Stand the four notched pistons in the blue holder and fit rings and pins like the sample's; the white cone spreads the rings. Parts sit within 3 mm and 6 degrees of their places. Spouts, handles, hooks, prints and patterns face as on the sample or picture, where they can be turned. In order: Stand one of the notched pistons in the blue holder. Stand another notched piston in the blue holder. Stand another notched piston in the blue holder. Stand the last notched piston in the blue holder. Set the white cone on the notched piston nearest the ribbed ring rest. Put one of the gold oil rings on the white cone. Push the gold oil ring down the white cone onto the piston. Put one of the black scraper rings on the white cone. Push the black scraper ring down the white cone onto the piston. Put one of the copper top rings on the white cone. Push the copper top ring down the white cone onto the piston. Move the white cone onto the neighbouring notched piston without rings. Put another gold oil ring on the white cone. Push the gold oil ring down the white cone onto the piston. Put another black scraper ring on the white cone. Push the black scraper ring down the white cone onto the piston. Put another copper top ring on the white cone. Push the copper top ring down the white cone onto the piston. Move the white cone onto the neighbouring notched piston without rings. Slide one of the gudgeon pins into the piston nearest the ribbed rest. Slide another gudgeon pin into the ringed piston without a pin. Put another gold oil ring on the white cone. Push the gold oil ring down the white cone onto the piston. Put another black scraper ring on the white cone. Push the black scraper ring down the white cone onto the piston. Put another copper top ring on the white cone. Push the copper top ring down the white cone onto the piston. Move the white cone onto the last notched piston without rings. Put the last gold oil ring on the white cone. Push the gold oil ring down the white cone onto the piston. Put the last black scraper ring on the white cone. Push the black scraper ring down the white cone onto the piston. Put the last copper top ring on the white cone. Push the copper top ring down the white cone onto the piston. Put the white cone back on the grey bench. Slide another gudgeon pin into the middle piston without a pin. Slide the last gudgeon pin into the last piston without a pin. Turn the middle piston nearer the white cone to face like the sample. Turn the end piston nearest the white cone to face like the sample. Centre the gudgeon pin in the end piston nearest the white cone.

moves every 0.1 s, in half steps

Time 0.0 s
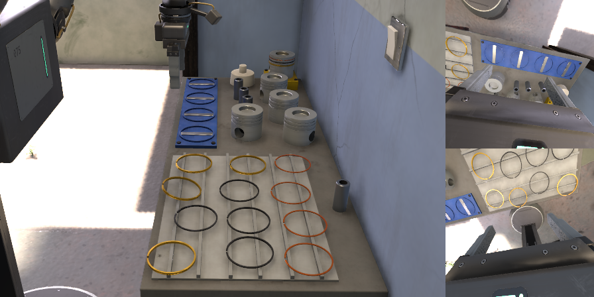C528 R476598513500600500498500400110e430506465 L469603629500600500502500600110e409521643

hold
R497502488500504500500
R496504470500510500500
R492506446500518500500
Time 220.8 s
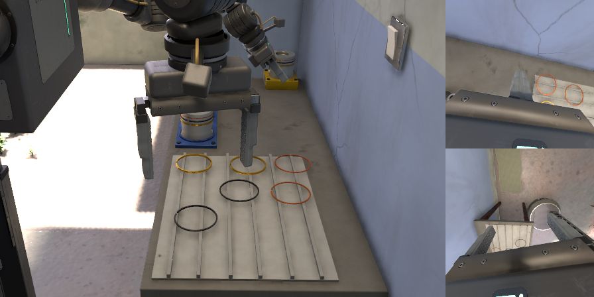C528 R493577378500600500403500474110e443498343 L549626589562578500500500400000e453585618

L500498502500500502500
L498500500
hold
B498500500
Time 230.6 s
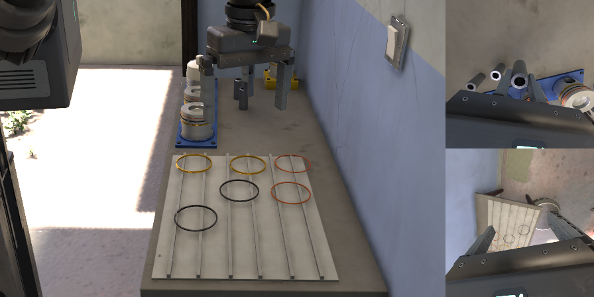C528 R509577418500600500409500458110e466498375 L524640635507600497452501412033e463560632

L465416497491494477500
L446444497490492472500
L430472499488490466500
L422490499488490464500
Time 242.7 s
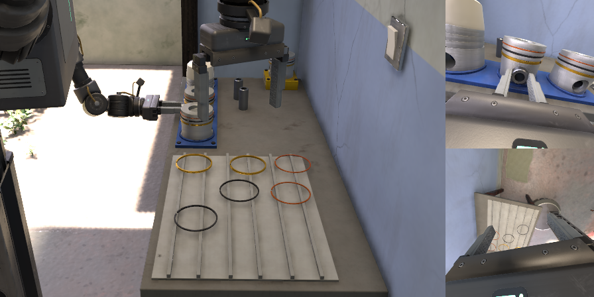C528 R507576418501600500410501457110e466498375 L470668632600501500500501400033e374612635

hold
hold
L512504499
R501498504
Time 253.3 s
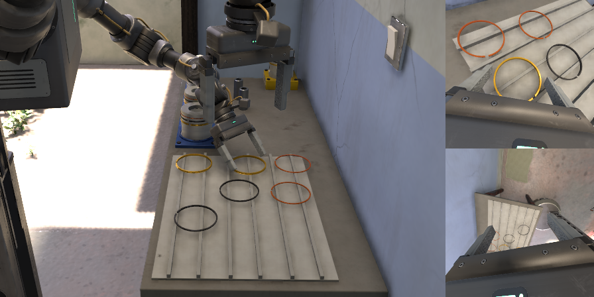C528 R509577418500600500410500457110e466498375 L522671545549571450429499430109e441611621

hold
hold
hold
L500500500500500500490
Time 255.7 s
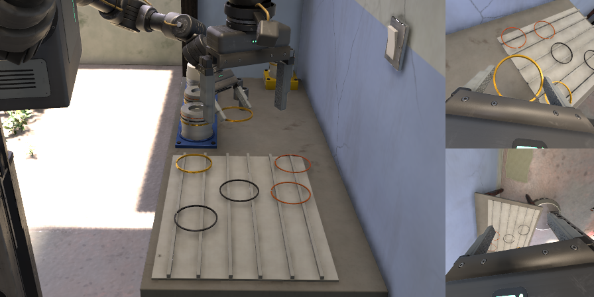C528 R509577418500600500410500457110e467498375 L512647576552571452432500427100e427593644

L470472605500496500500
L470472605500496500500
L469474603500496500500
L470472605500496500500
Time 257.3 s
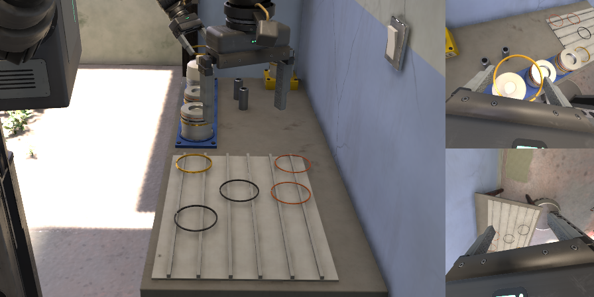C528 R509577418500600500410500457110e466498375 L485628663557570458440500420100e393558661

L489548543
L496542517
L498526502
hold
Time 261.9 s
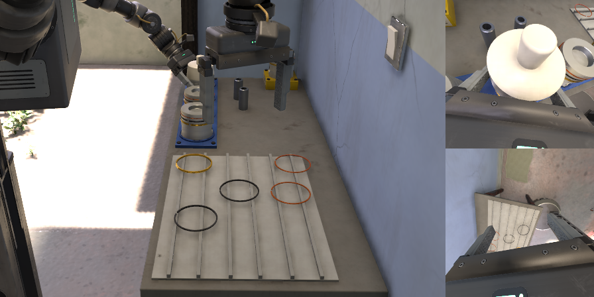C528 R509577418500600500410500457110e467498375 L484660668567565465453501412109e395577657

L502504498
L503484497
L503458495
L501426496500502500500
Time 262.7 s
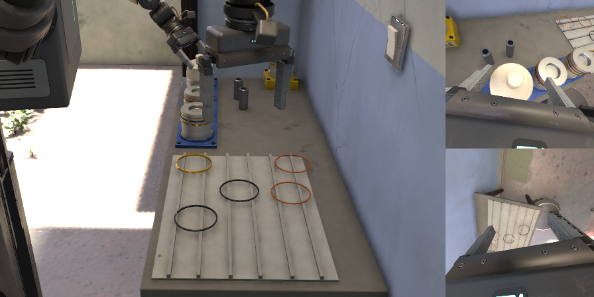C528 R509577418500600500410500457110e466498375 L485636661564567461447501415109e389560660

L499470394502532502500
L500494385502534502500
L500508385503536503500
L500516385503536503500
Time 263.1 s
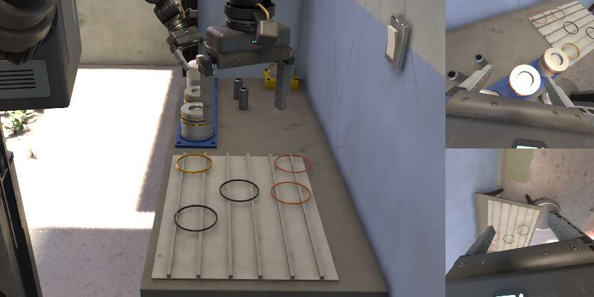C528 R509577418500600500410500457110e467498375 L485633637552569449428502430109e391561660

L500518385503536503500
L498518386503536503500
L498518386502536502500
L497518384502536502500
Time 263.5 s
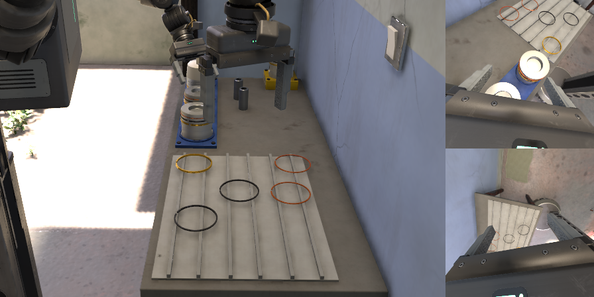C528 R509577418500600500410500457110e467498375 L485637613535571439413502452109e400571659

L498516386505534503500
L498516388505534503500
L500516387502536502500e580540470
L498518388502536502500
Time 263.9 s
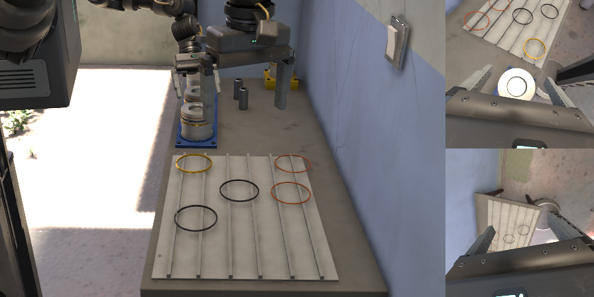C528 R509577418500600500410500457110e467498375 L485641589518573434403501476109e415580654

L498518388504534501500
L498518388504534501500
L498516390504534501500
L498516390504534499500e593522439
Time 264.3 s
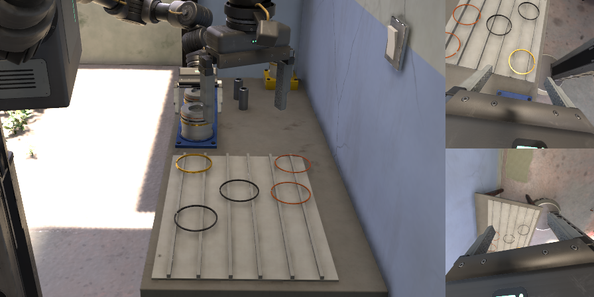C528 R509577418500600500410500457110e467498375 L485644568502575434400501498109e434589643

L498516390504534499500e596512432
L498516390504534499500e596504426
L499516392504534499500e595496420
L499516392504536499500e595486412
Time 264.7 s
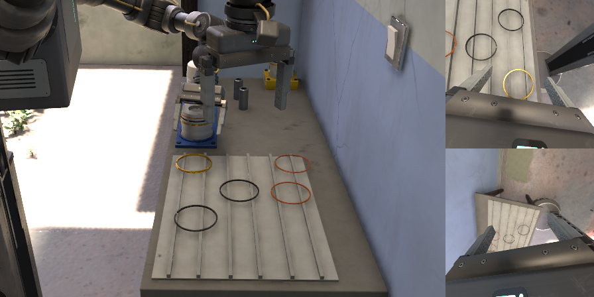C528 R509577418500600500410500457110e467498375 L485648541484577438404501526109e455590628

L499516394503536497500e591484400
L499516394503534497500e581488392
L499516392503534497500e577480383
L499516394505534497500e570476372
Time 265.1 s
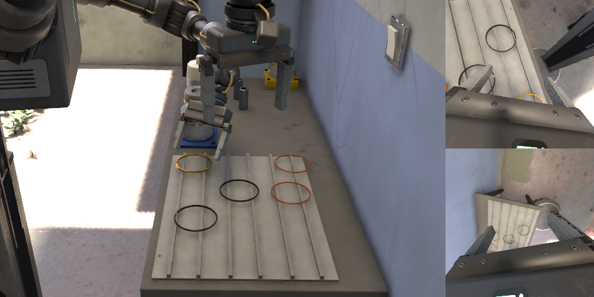C528 R509577418500600500410500457110e467498375 L485652518470579447414501551109e473586605

L502516395505534497500
L499516394504534499500e548476352
L500516396504534499500e538464346
L501524402503532497500e522460348
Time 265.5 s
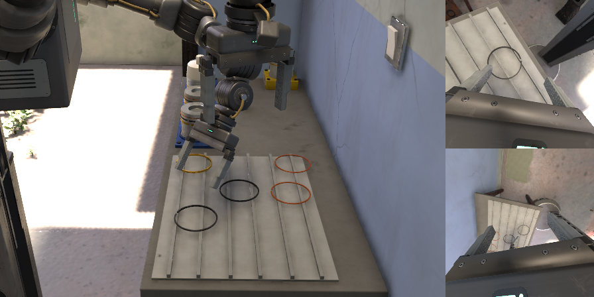C528 R509577418500600500410500457110e467498375 L486656495458581459430500571109e484580574

L500530416503526497500e506464359
L501534449502516498500e498478404
L502534479e495494450
L502524498
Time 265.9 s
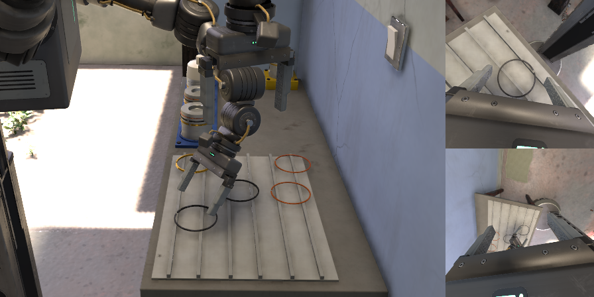C528 R509577418500600500410500457110e466498375 L486663483454582466440499580109e485575552

hold
hold
hold
hold
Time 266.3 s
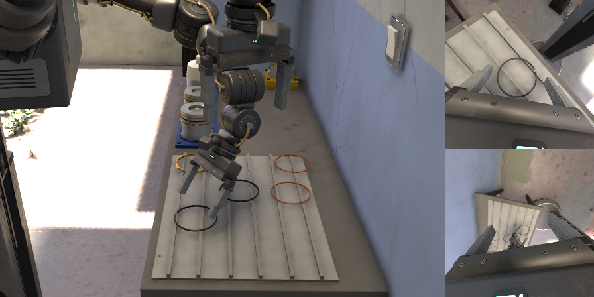C528 R509577418500600500410500457110e467498375 L487664483454582465440500580109e485576552

hold
L498512500
L496524499500502500500e497502488
L495534497
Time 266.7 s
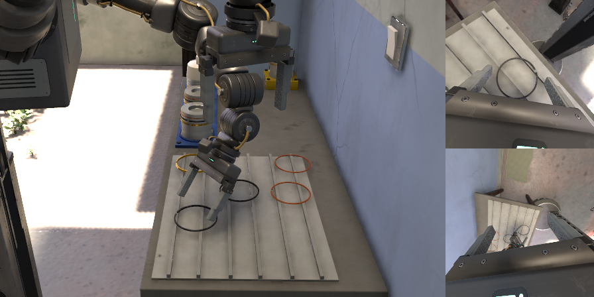C528 R509577418500600500410500457110e466498375 L486666483454582466440500580109e484577550

L500536498
L498532498
L500524500
L500512502
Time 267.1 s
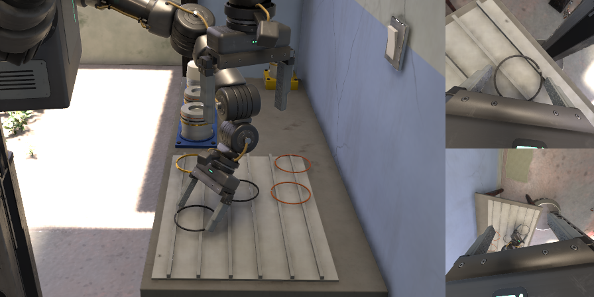C528 R509577418500600500410500457110e466498375 L486673483454582466440499580109e483580547

hold
hold
L500500500500500498490
hold
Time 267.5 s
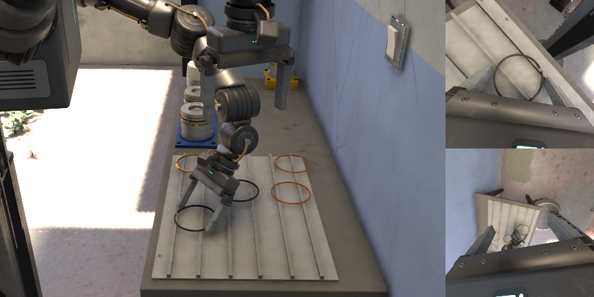C528 R509577418500600500410500457110e466498375 L486673483454582466440500580109e483580547

L500500500500500500500
L500500500500500500497
hold
hold
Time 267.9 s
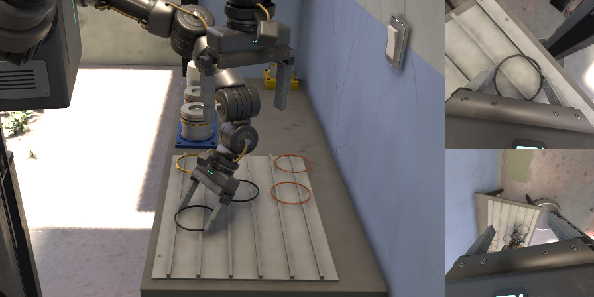C528 R509577418500600500410500457110e466498375 L486673483454582466440500580099e483580547

L500480508500498500500
L500462520500494500500
L501458551500486500500
L499464580498478502500
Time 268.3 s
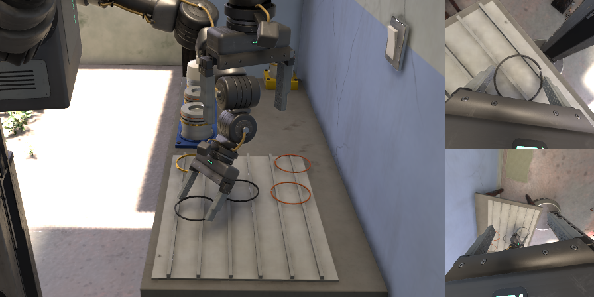C528 R509577418500600500410500457110e466498375 L486667487456582464436500577099e485577558

L499470600498472502500
L499472609500470500500
L499472607500470500500
L501472606500470500500
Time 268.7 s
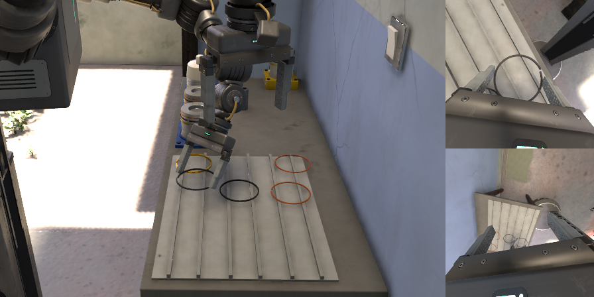C528 R509577418500600500410500457110e466498375 L485662507464582456423500564099e483575590

L501474606500470502500
L499474607498470502500
L499474609498470500500
L501474608500470500500
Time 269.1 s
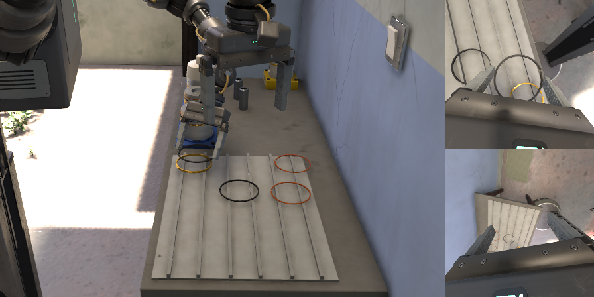C528 R509577418500600500410500457110e466498375 L485656532476582448409501542099e472572617

L501474608500470502500
L501474606500470502500
L501474608500470500500
L501474606500470500500
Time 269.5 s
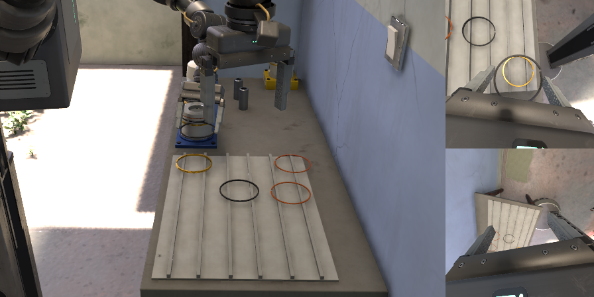C528 R509577418500600500410500457110e466498375 L485650556488582444402500521099e455567637

L501472608500470500500
L501472608500472500500
L501474608500472500500
L501474608500470500500
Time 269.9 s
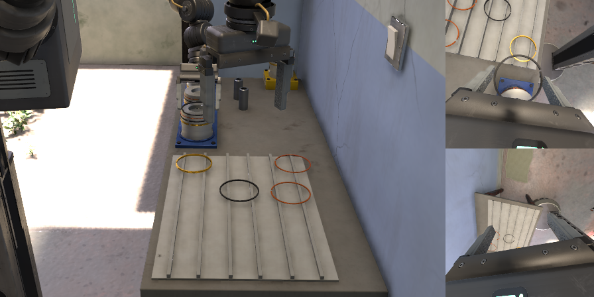C528 R509577418500600500410500457110e466498375 L485644579501582443400500499099e437562651

L502474610500470500500
L502474612500470500500e427470532
L502474610500470502500e429470524
L501474608500470502500
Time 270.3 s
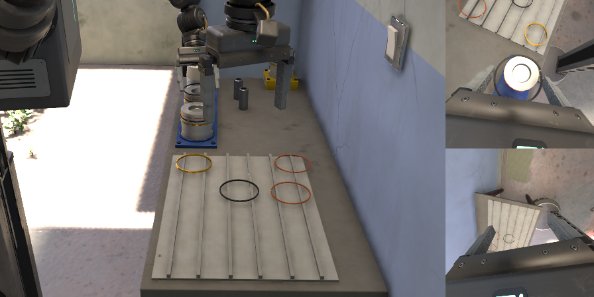C528 R509577418500600500410500457110e467498375 L485639600512582444402500480099e420556657

L502474610500470500500
L502472612500468500500
L502474612500468500500
L500476611500470500500
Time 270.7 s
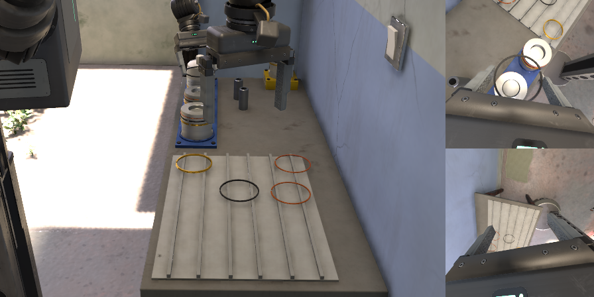C528 R509577418500600500410500457110e467498374 L485633626526582448411500455099e408553660

L502474610502470500500
L502472612502470500500
L502474612500470500500
L501482608500470500500
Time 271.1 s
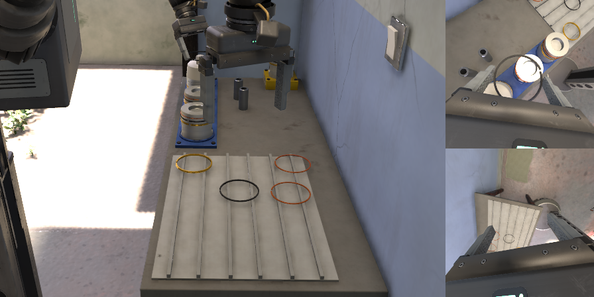C528 R509577418500600500410500457110e467498374 L485628647536582454421500439099e402552661

L501508598500474500500
L499536580502478502500
L500548547
L501542516502496500500
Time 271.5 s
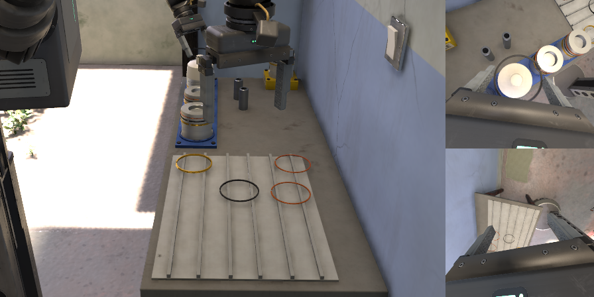C528 R509577418500600500410500457110e467498374 L484632667543582462433500425099e404554661

L502524502
L500508498
L498500498
hold
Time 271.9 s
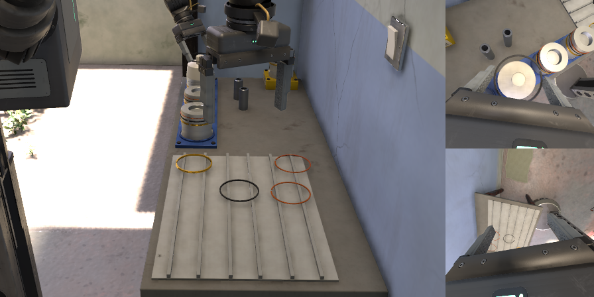C528 R509577418500600500410500457110e467498375 L485635667543582462434500425099e404555661

hold
hold
L502512502
L504524501
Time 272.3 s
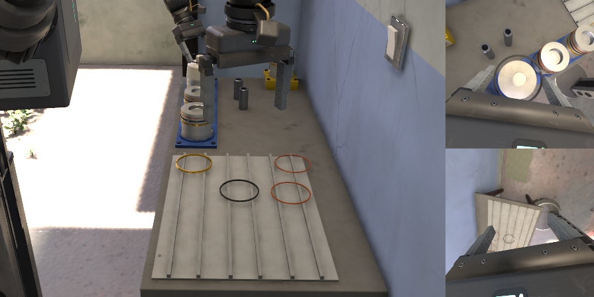C528 R509577418500600500410500457110e467498375 L485637668543582462434500425099e405555661

L502534500
L502538500500498500500
L500536500
L500528500500500500507
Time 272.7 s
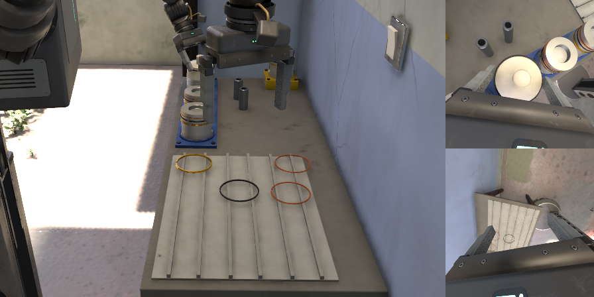C528 R509577418500600500410500457110e467498375 L485644667543582462434500425099e407558660

L500516502
L502510500
hold
hold
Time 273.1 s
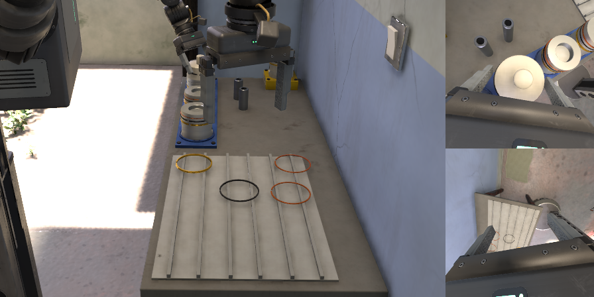C528 R509577418500600500410500457110e467498374 L485646668543582462434500425106e408559660

L498494500500508500500
L498488498500518500500
L499488496500524500500
L499490496500526500500
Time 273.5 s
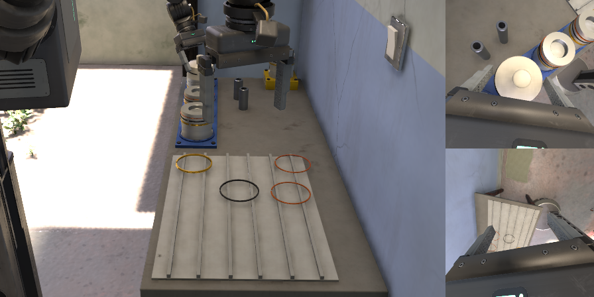C528 R509577418500600500410500457110e467498375 L485644667538582457425500434106e412559659

L500490498500524500500
L498490498500518500500
L498494498500510500500
hold
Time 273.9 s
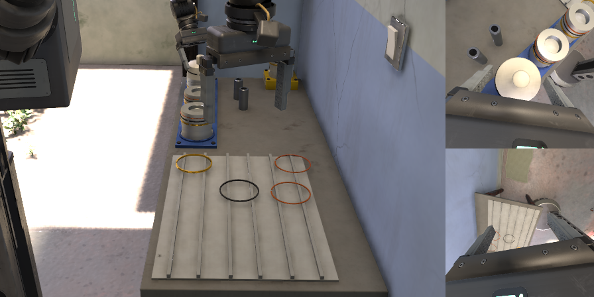C528 R509577418500600500410500457110e467498375 L485643667533582453418500443106e419558658

hold
L500500500500500500490
hold
hold
hold
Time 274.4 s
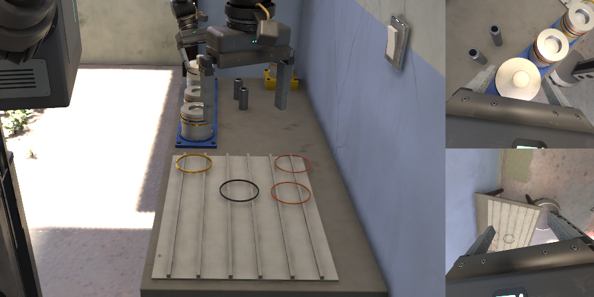C528 R509577418500600500410500457110e467498375 L485643667533582453418500443096e419558658

L500502500
L500516500
L500532500500500500503
L500542500
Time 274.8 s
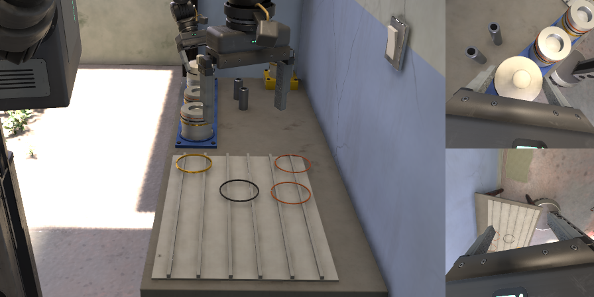C528 R509577418500600500410500457110e467498375 L485646667533582453418500443096e420559657

L500544500
L500548500500500502500
L500556500
L500554500
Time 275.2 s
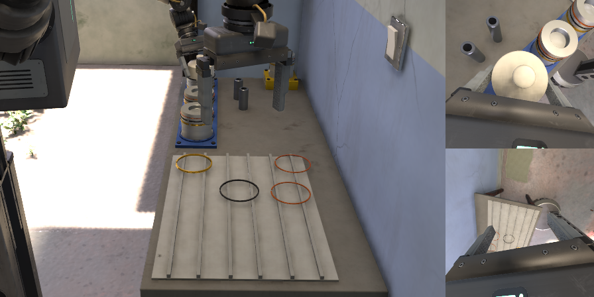C528 R508577417500600500410501457110e467498374 L484651667534582453418501443099e423563656

L502544500
hold
hold
hold
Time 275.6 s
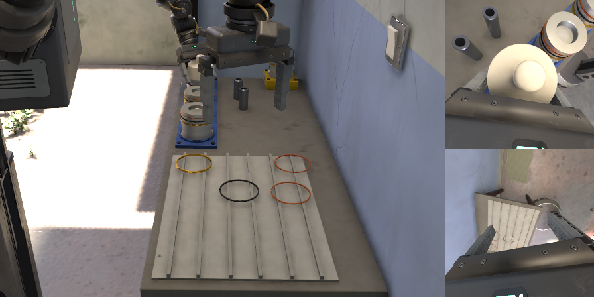C528 R509577418500600500410500457110e467498375 L485656667533582452418500443099e424566655

hold
L500508498500500502510
hold
hold
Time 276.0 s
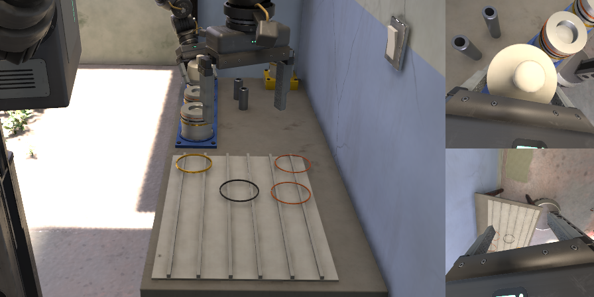C528 R509577418500600500410500457110e467498375 L484657667532582453418500443109e424566655

L500508500500500500500
L502498502
L500478500
L500454498
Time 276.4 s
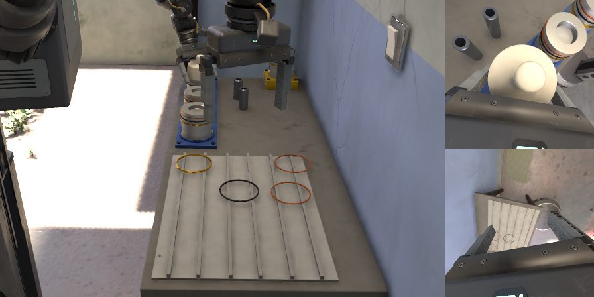C528 R509577418500600500410500457110e467498375 L485656667533582453418500443109e423565655

L501426494
L505408487500498500500
L515408464500494500500
L522422440500490500500e449460517
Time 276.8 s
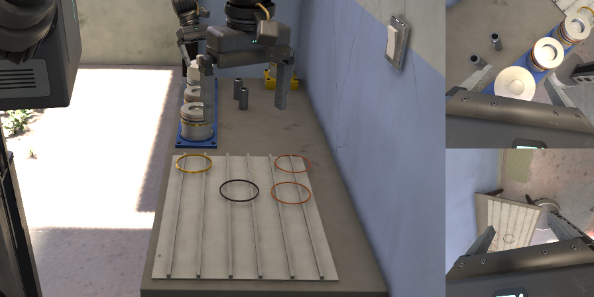C528 R509577418500600500410500457110e467498375 L486638663534582454419500441109e415555659

L530452420500488500500
L536480404498486500500
L541502399498484500500
L541514399500484500500
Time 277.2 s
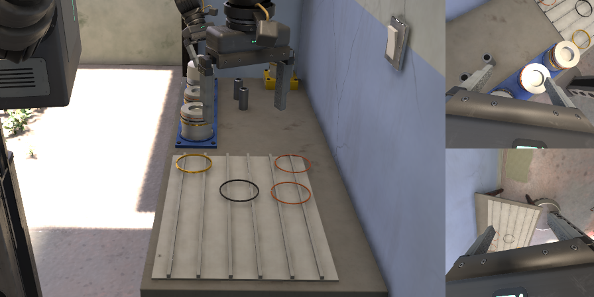C528 R509577418500600500410500457110e467498374 L495633642539582458427500432109e409553660

L541518399500484500500
L539518399498484498500
L539518399498484498500
L537518400500484500500e548514487
